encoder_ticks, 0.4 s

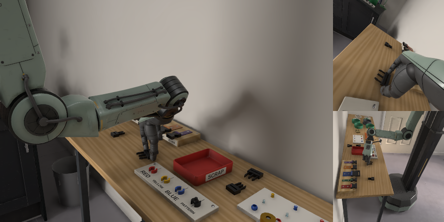R joints 1 3 91 35 -83 -73, 502 115 19, 0 0 -100, 32 95 0, 31, tips 19 22 149, 19 91 150, 8 52 90, -13 48 80. Torso joints 730. Camera 9 -523 437, 63 71 -33, 76 -65 3
2061,2081,3087,2451,1104,1212,31,19,22,149,19,91,150,8,52,90,-13,48,80,730

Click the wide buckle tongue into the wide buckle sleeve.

2060,2081,3084,2450,1106,1211,11,20,38,146,21,73,148,8,52,86,-13,48,77,730
